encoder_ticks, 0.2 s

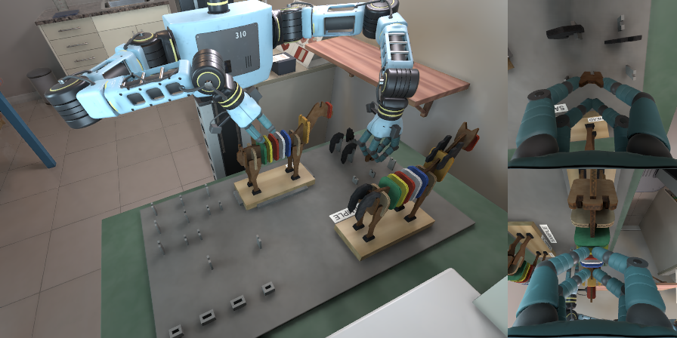R joints 87 46 -78 117 103 -69 -111, 410 -26 1024, 0 53 -85, -100 0 0, 2, tips 18 -11 127, 19 7 127, -19 8 127, -19 -10 128. L joints 101 53 -112 92 -84 77 115, 511 285 902, 0 0 -100, 20 98 0, 25, tips 18 19 129, 19 -22 131, -19 -4 131, -19 5 131. Torso joints 678. Base. Camera 922 -252 1419, -69 25 -68, 40 91 -7
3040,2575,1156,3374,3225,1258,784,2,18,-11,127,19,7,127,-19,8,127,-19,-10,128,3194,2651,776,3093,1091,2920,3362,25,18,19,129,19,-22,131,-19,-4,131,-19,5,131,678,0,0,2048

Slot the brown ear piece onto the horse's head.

3036,2575,1154,3374,3223,1261,782,0,18,10,113,19,-24,101,-19,-25,99,-19,24,100,3253,2657,815,3138,1128,3001,3296,10,18,-10,114,19,25,98,-19,37,92,-19,-37,92,677,0,0,2048
